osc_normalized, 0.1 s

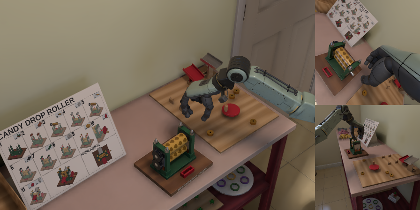R 561 272 194, 0 1 -100, 96 27 1, 38, tips 20 28 149, 30 87 150, 8 84 150, -13 49 79. Base. Camera -197 1321 1358, 51 -56 -66, -74 -67 0

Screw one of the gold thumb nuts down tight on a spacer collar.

[0.005, -0.084, -0.090, 0.001, 0.008, 0.117, 0.46, 0.000, -0.016, 0.000, 0.000, 0.009, 0.000, -0.001, -0.014, 0.000, 0.000, 0.000, 0.000, 0.000, 0.000, 0.000]
